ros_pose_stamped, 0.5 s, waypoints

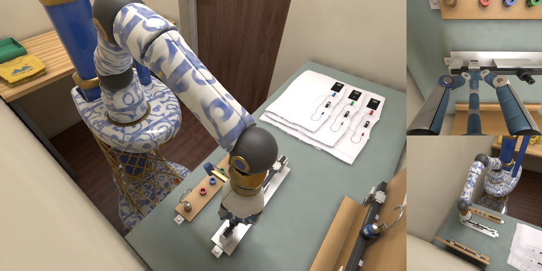R 606 -10 87, 1 -1 -100, 40 92 0, 0, tips 0 -8 147, 7 3 147, -6 3 147. Base. Camera 710 -205 613, -50 44 -75, 68 74 -2
pose: {position: {x: 0.6055, y: -0.0103, z: 0.0870}, orientation: {x: 0.202, y: 0.979, z: -0.002, w: 0.006}}
gripper: {position: 0.0000}
thumb: {thumb_x: 0.0000, thumb_y: -0.0077, thumb_z: 0.1468}
index: {index_x: 0.0070, index_y: 0.0032, index_z: 0.1468}
middle: {middle_x: -0.0056, middle_y: 0.0030, middle_z: 0.1469}
base: {forward: 0.0000, left: 0.0000, turn_left: 0.000}

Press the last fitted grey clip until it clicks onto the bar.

pose: {position: {x: 0.6046, y: -0.0101, z: 0.0686}, orientation: {x: 0.202, y: 0.979, z: -0.003, w: 0.002}}
gripper: {position: 0.0605}
thumb: {thumb_x: 0.0000, thumb_y: 0.0304, thumb_z: 0.1131}
index: {index_x: -0.0359, index_y: -0.0213, index_z: 0.0939}
middle: {middle_x: 0.0380, middle_y: -0.0220, middle_z: 0.0924}
base: {forward: -0.0002, left: 0.0000, turn_left: 0.000}
